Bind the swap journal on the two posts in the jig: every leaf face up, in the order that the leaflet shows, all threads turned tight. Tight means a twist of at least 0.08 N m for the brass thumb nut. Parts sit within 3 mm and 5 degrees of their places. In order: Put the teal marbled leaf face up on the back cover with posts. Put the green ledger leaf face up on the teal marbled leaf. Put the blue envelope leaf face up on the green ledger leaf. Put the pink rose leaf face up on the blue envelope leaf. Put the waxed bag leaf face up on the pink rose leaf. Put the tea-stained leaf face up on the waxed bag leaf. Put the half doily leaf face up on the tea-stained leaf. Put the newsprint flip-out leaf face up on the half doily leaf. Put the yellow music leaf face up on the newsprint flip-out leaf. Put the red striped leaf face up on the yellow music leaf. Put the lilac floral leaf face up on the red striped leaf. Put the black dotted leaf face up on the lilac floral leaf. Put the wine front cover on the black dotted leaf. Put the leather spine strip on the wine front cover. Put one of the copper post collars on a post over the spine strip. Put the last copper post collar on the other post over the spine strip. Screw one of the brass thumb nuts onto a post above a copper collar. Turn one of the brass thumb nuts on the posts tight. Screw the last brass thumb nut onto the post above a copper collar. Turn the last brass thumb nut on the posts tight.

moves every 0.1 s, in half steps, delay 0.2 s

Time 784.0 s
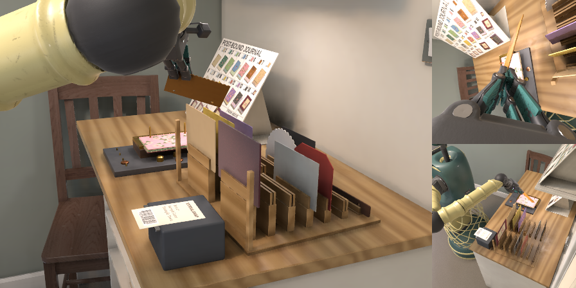C518 R476558545507567573490574433001e480512382

R445582561534478480500e531612528
R452582553530480481500e527628530
R462574539523486486500e519624520
R476560524517492491500
R486540512
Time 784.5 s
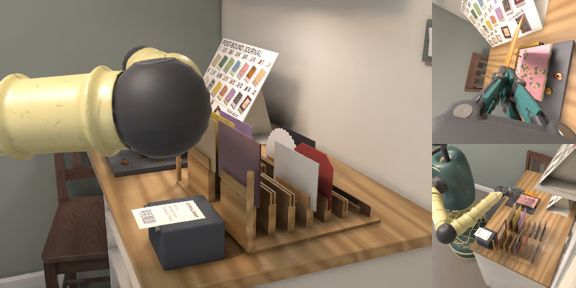C518 R465576558503547588512587453001e487540389

hold
R499506501500498500500
hold
R500500500500500500500
hold
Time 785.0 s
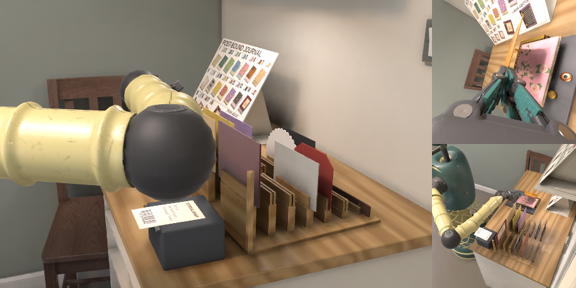C518 R463581559502544590515589457001e487548390

hold
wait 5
R497516500
R494530500501498499500
R494534500
R497528500
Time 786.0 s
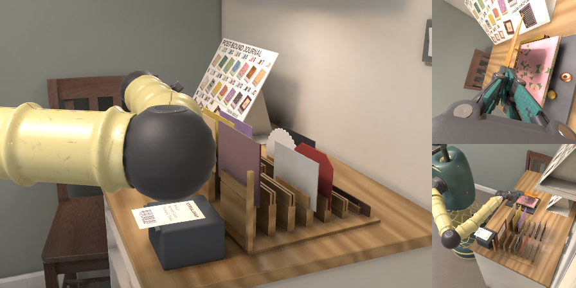C518 R462583559502544590515589457001e487551390

R497526500
R500526500
R500524500
R500522500
R500514500
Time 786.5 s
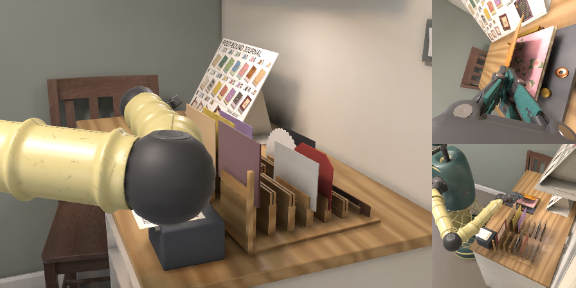C518 R462591559501543590515589457001e487558390

hold
hold
R499500501500500500510
R499500501500500500507
hold
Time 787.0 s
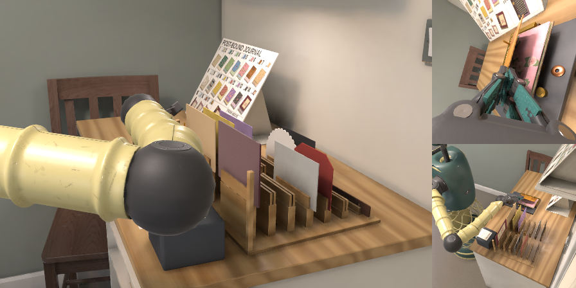C518 R462593559501543590515589457001e487559390

R500498500
R498498496
R499490477
R499478456
R500466438499502501500
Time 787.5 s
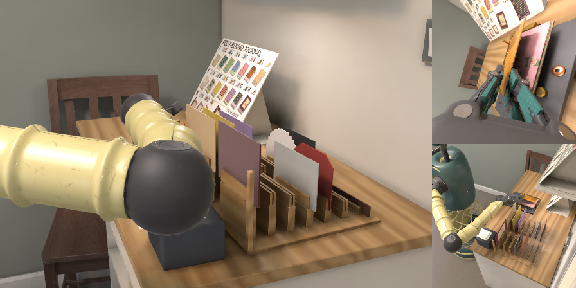C518 R462593558501543590515589457013e486559388

R502458432497502503506
R513442444486508509500
R526424459474514517508e489400479
R534414471467518521500e490390496
R538412475466522523506
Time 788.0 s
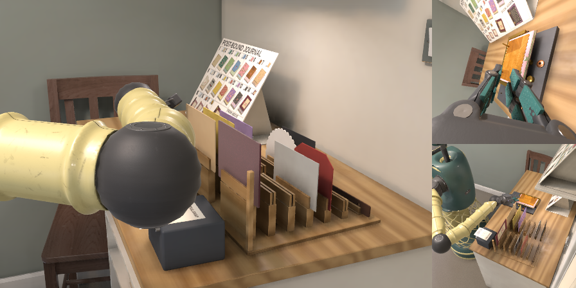C518 R465579542504551586506585449025e482541374

R541412475463526523500
R538418475461526522508
R540428477463526520500
R540436477464530519509
R540444477463532517500e488424543
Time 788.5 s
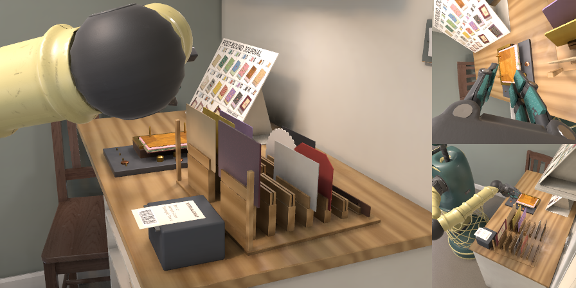C518 R475559536508575566480566428040e478512378

R540452477463532515510
R540460477464532513500
R541468475464534510510
R540476477464536508500
R541486478463536505509
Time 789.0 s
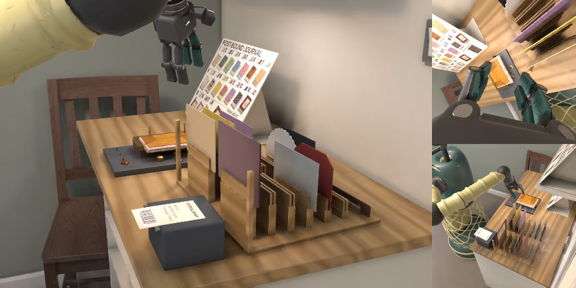C518 R486546529510593536450536421062e474493389

R543494477465536503500
R541502475465536500507
R540510477464538498500
R540516477463538496505e492474568
R539522478466534496500
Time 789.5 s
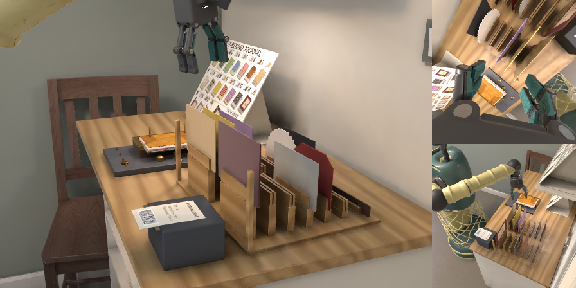C518 R497544522513599501425510435084e471481405

R537524480470532494500
R528518484476524494500
R517514491483516495500
R508508494490508496500
hold
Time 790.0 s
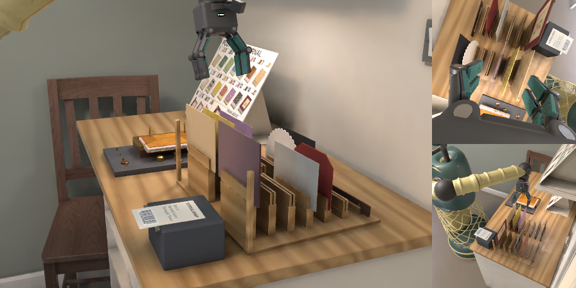C518 R506549517512595472410499456089e470478418

hold
hold
hold
hold
hold
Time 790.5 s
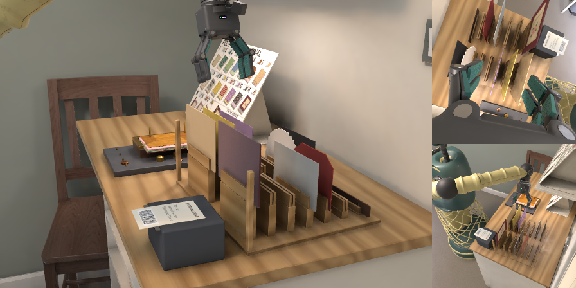C518 R507550516513594468409499458089e470478419

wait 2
R480502501500502500460
R458506502500502500460
R437508505500500500460
R428514505500500500460e496492496
R435532503499500501474
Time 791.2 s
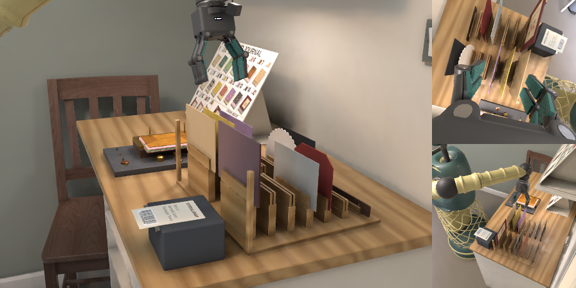C518 R501551516513594468409499459058e469476418

R450548501
R470558503
R487556502
R497546500
R500534500
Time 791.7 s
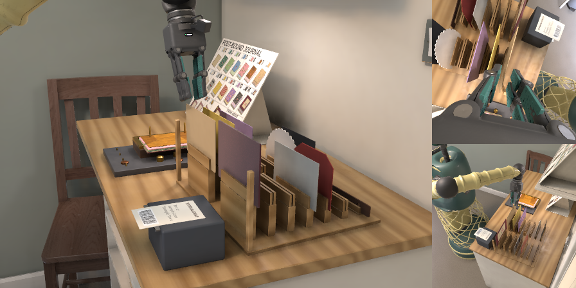C518 R488562517513594468409498459022e470478419

R499518501
hold
hold
hold
hold
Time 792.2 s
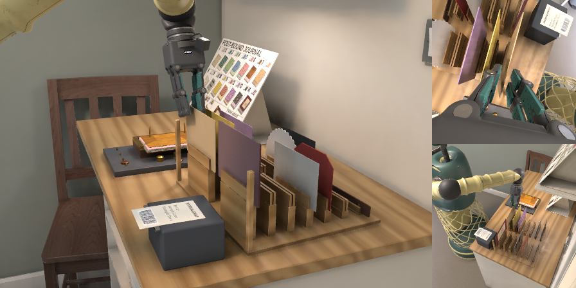C518 R488568517512594468409498459022e471480420

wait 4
R500500500500500500478
hold
hold
hold
R500498500
R500486500e500500494
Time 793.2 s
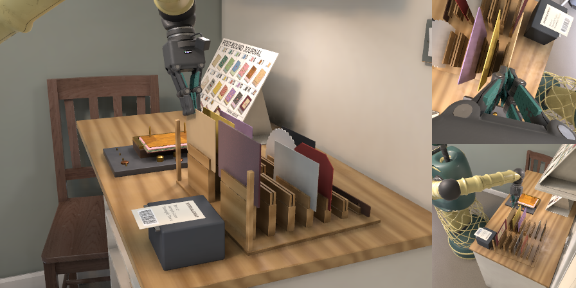C518 R488568517512594468409498459001e471480420

R499470501e495494493
R499458501
R499452501
R497436503501498501500
R497416506506496503500
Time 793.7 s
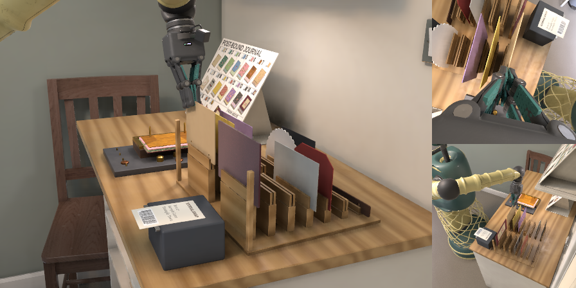C518 R488561517512594468409498459001e469477419

R491408513516486506500e488484468
R484412523525476511500e498500458
R480426531530470514500e505512456
R478442537533464511500e511522458
R473456545534456507500e517530464
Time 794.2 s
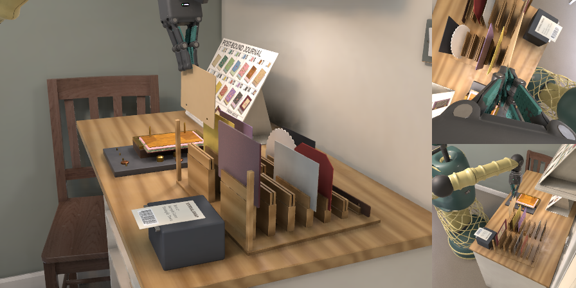C518 R486539521510598483415499447001e467474411

R470468548536452502500
R470486548535452497500
R473504548536454492500
R474520544536458490500
R475532540538464488500
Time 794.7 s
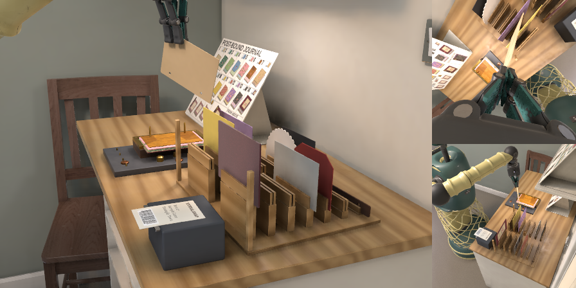C518 R478530533507598517443518420001e472483402

R478542537539466487500e531574460
R479550535539468487500
R480560534537470485500
R479566532539472484500
R479574532540474482500
